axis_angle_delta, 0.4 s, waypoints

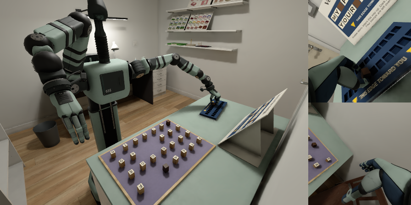R 483 -291 303, 0 0 -100, 100 0 0, 81, tips 13 -10 103, 18 89 104, 3 90 105, -11 90 102. L 449 677 39, 0 1 -100, -97 -25 0, 12, tips 13 -21 105, 13 -54 106, 6 -38 52, -8 -36 47. Base. Camera 885 -354 561, -67 59 -45, 67 74 -1

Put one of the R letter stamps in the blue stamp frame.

right position: 0.0 0.0 0.0; rotation: 0.74 -0.67 -0.05 0.1
left position: 0.1 -1.4 2.9; rotation: -0.10 0.06 -0.99 0.8; gripper: 1.6; thumb: 0.0 0.2 0.0; index: 0.0 -0.5 0.0; middle: 0.0 0.2 0.8; ring: 0.0 0.2 0.6
base: 0.0 0.0 0.0
